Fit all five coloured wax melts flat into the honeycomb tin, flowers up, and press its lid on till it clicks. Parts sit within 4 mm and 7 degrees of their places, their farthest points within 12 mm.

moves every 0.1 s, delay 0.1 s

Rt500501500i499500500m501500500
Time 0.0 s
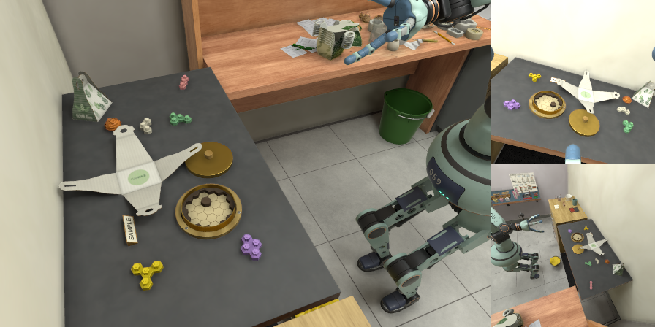C546 R563583424409506459462526589142t500418647i571541647m429541647e682536407

R500501498500499499500t500512500i490494500m510494500
R501504494500498497500
R503508487500496494500t500510499i491495499m509495499
R505512478500493490500t500507499i491495499m509495499
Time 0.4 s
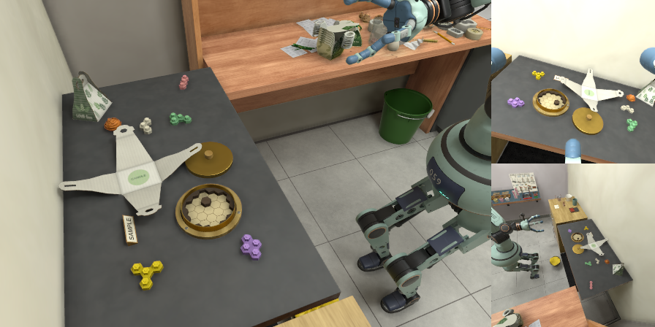C546 R563585420411511456460528587123t500430647i560535647m440535647e684536407

R507518469499489485500t500506500i490495500m510494500
R509524461499486481500t500505500i490494500m510494500
R511528456500484478500t500506500i489494500m511494500
R514530453500482477500t500507500i490494500m510494500
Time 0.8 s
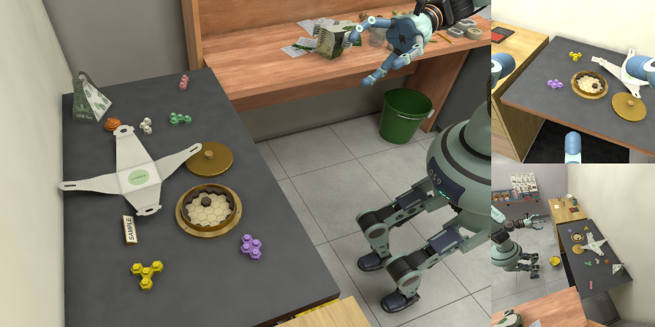C546 R567595404427532440453541579099t500438646i548528647m452528647e685535413

R517531452501482476500t500508500i490494500m510494500
R519533453503482476500t500509500i490494500m510494500
R523533456506483476500t500509500i490494500m510494500
R527534458511483475500t500509500i490494500m510494500
